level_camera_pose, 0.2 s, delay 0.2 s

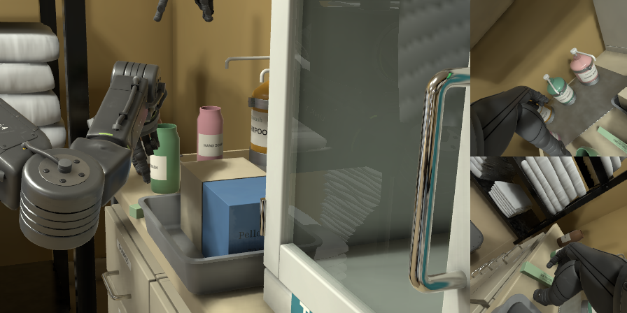R -156 337 1143, 22 97 11, -36 -3 93, 27, tips 13 12 105, 13 67 106, 5 37 62, -9 34 55, -18 33 50. L -95 77 1297, 0 100 0, -93 0 -36, 81, tips 13 10 103, 18 -89 104, 3 -89 105, -11 -90 102, -24 -88 86. Camera 433, 0 26 97, 100 -2 0
R461584536522597511464497593027t500500500i500500500m500500500r500500500l500500500 L476519574500600500407500464081t500500500i500500500m500500500r500500500l500500500

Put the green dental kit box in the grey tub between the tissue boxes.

R458597545521595521438497578027t500501500m500500499
